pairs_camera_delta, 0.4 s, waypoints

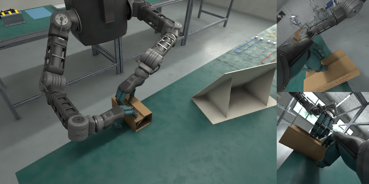R -55 121 831, 50 39 77, 67 -74 -6, 65, tips 15 7 124, 21 87 125, 4 87 125, -12 88 122. L -59 40 866, -12 80 59, 78 -29 55, 36, tips 15 -21 124, 21 -73 126, 4 -72 125, -12 -73 121. Base. Camera 1492, 1 -75 -66

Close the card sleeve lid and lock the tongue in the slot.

R: position x=-3 y=+6 z=+7 rotation rx=-0.1 ry=-1.0 rz=+1.3 grip=-15 index index_x=-1 index_y=+0 index_z=+0 middle middle_x=+0 middle_y=-16 middle_z=-2 ring ring_x=+0 ring_y=+0 ring_z=+0 | L: position x=-2 y=+1 z=+1 rotation rx=-0.1 ry=-0.1 rz=+0.1 grip=-1 thumb thumb_x=+0 thumb_y=+0 thumb_z=+0 index index_x=+0 index_y=+0 index_z=+0 middle middle_x=+0 middle_y=+0 middle_z=+0 | base forward=+0 left=+0 turn_left=+0.0
